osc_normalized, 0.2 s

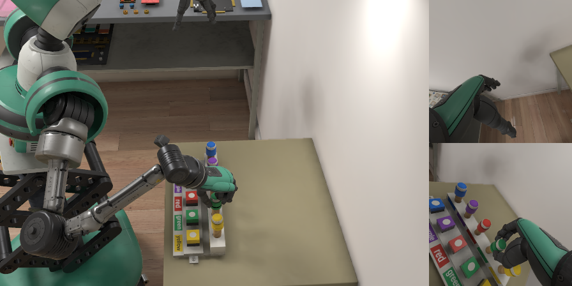R 354 -503 91, 4 0 -100, 100 9 4, 18, tips 15 29 124, 24 62 125, 5 62 124, -10 43 56, -22 42 51. L 512 -14 288, 0 0 -100, -100 0 0, 96, tips 15 12 123, 21 -106 124, 4 -106 125, -13 -107 122, -28 -104 102. Base. Camera 27 -1178 960, 32 67 -67, 91 -42 1

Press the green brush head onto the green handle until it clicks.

[-0.003, -0.002, -0.023, 0.000, 0.000, 0.000, 0.93, 0.000, 0.000, 0.000, 0.000, 0.000, 0.000, 0.000, 0.000, 0.000, 0.000, 0.000, 0.000, 0.000, 0.000, 0.000, 0.000, 0.000, 0.000, 0.000, 0.000, 0.000, -1.00, 0.000, 0.000, 0.000, 0.000, 0.000, 0.000, 0.000, 0.000, 0.000, 0.000, 0.000, 0.000, 0.000, 0.000, 0.000, 0.000, 0.000, 0.000]
